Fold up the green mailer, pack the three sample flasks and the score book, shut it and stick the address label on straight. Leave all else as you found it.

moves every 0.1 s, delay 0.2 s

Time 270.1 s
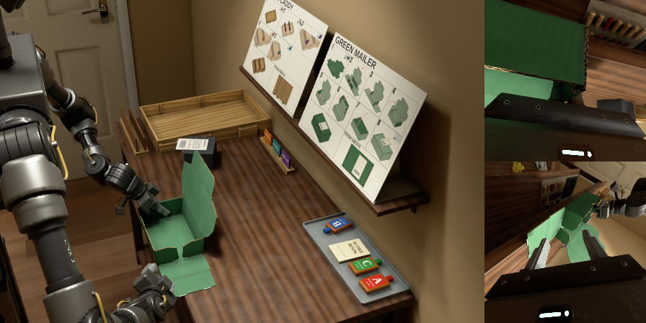C533 R445784530508538592442426535064e424713422 L439792617556580522464500593009e366724662

R500530480500514513500
R499531481500514514500
R499530481501513513500
R499526484501512511500
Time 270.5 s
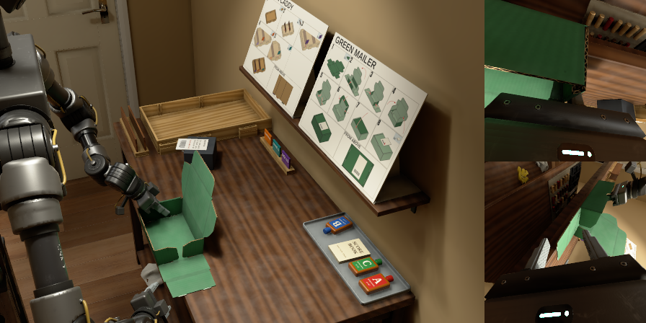C533 R445796522518540590465417544064e416718423 L439792617556580522464500593009e366724662

R500519487500509509500
R500510493500505505500
hold
R500501500
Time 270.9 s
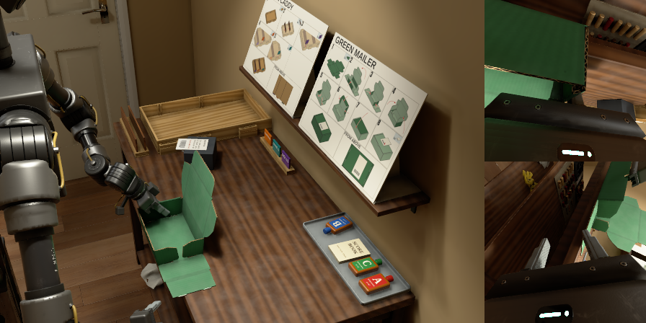C533 R444804517524541588482413546064e411721425 L439792617556580522464500593009e366724662

hold
hold
R507511512
R514519523
R522509527
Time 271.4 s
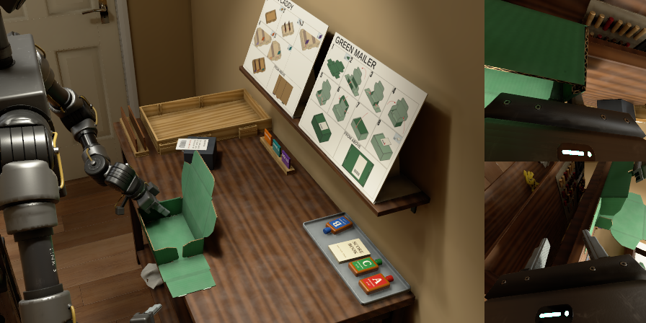C533 R444805517524541588482413546064e411722427 L439792617556580522464500593009e366724662

R525489522
R518470515e516489491
R506459511
R499457514
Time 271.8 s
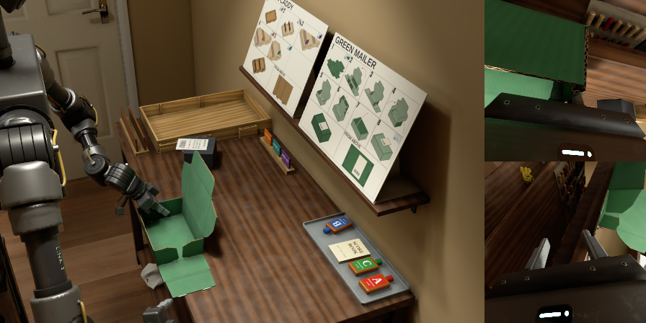C533 R454804527524541588481413546064e416724431 L439792617556580522463500593009e366724662

R498457521
R500462528
R502467534
R504473540
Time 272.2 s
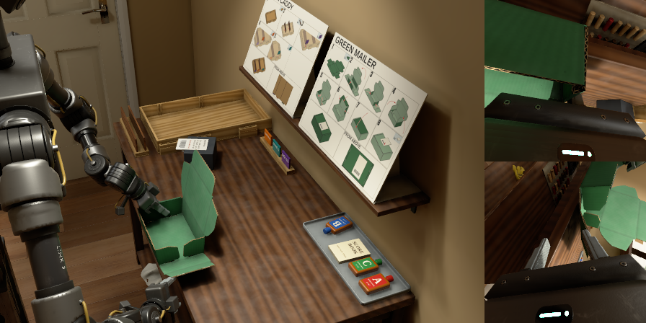C533 R453788533524542588482413546064e418720426 L439792617556580522463501593009e366724662

R505479543500500500503
R506486547
R506492549498500500500e512518535
R506500547495500498497e512518539
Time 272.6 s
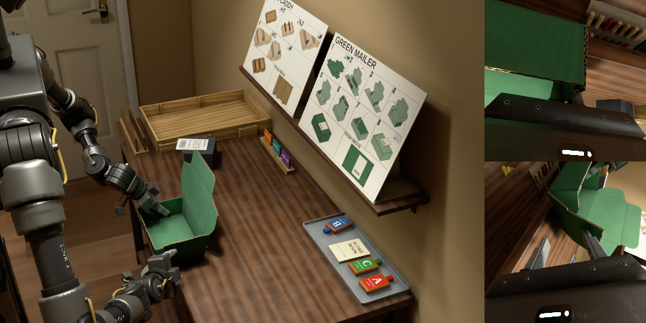C533 R455778549524542588481413546067e422725435 L439792617556580522463500593009e366724662

R505505543493500497500e510516539
R503508530489501495500
R502509517486501494496
R501509508484501493500
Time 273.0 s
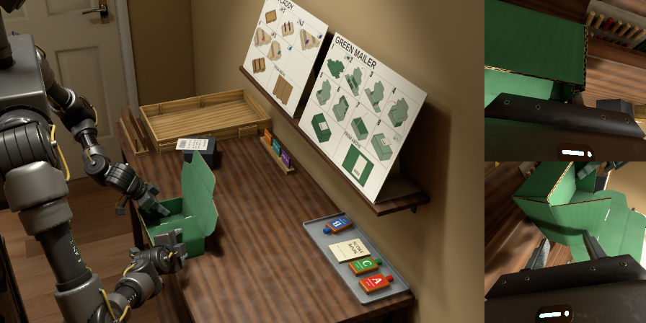C533 R457779569527549583478419554064e426731450 L439792618556580523462500593009e366724662

R502510505483501493494
R502511504483501493500
R502511504484501493493
R503512503484501493500 L499502498499502500500
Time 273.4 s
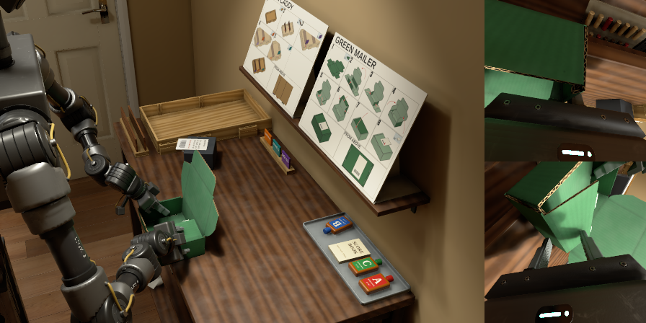C533 R457781571532562572472433569054e426734457 L439792618556580523462500593009e366724662

R503512504484501493497e502506523
R504515503484500493500e504505524
R504517503484500493494e505504525
R505517501483501493496e508502527
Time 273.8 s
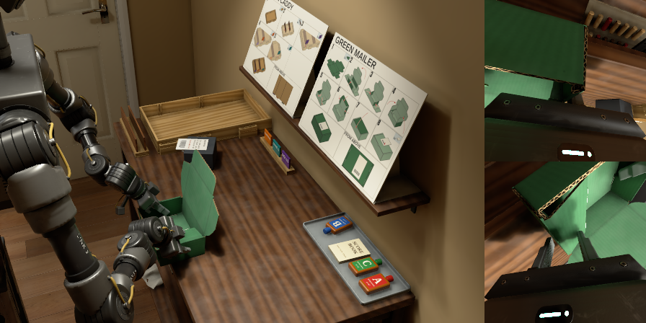C533 R458784572540572557467453582045e427736465 L438792618556580523462500592009e366724662

R504514502484501493494
R504512500484500493500
R504511499484500493500
R504510499486500494500
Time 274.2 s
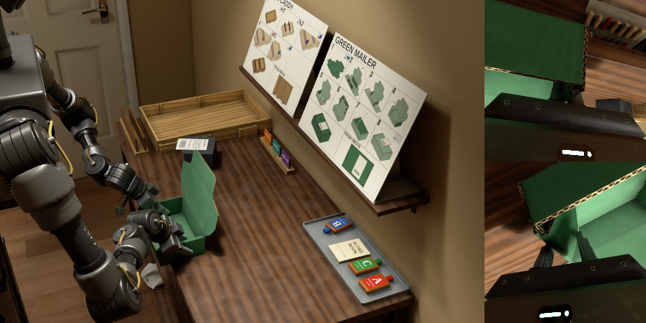C533 R460789572548578540464476590041e431736476 L439792618556580523463500593009e366724662

R504508500489500495490
R505505498492500497475
R505502500495500498500
R506501499
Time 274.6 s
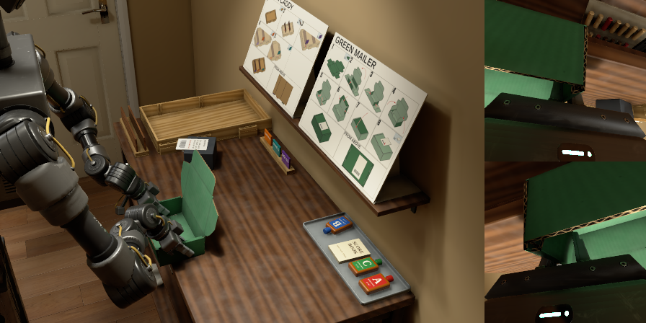C533 R461792571555580525463497593020e437733485 L438792618556580523462500593009e366724662

R508500500
R508499499
R508498498
hold
